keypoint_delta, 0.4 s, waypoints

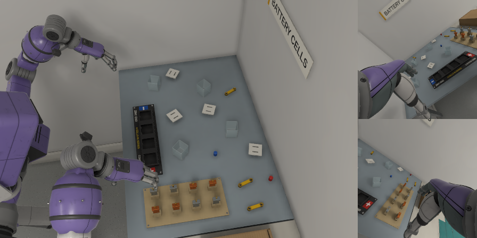R -165 889 413, 0 100 0, 99 0 10, 96, tips 15 -12 123, 21 106 124, 4 106 125, -13 107 122. L -343 913 894, 0 100 0, -99 0 -10, 96, tips 15 12 123, 23 -106 124, 6 -106 125, -10 -40 67. Base. Camera 1179, -3 82 58, 100 4 0

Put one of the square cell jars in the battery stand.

R500500500 L517573604517501456516489455t500500500i499500500m500500500r500500500
